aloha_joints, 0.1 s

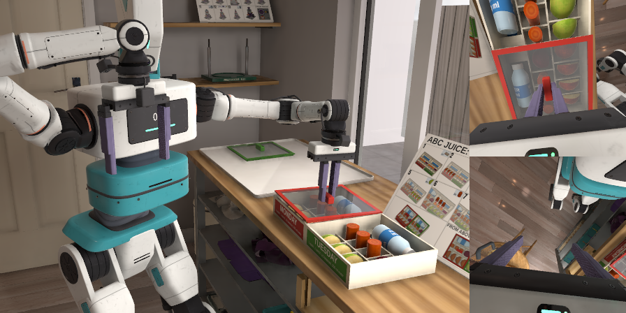R joints 146 48 -108 116 -47 97 -115, 316 -197 1098, 0 0 -100, 0 100 0, 128. L joints 72 63 -63 98 -95 103 3, 453 363 885, -3 -2 -100, -50 -86 3, 20. Torso joints 301. Base. Camera 1096 -762 1394, -64 71 -29, 74 67 0
[1.256, 1.095, -1.100, 1.707, -1.654, 1.796, 0.047, 0.15, 2.548, 0.842, -1.881, 2.033, -0.815, 1.699, -2.004, 1.00, 0.301, 0.000, 0.000, 0.000]

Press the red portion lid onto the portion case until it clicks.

[1.251, 1.095, -1.102, 1.712, -1.670, 1.782, 0.049, 0.00, 2.546, 0.840, -1.882, 2.030, -0.815, 1.699, -2.006, 1.00, 0.301, 0.000, 0.000, 0.000]
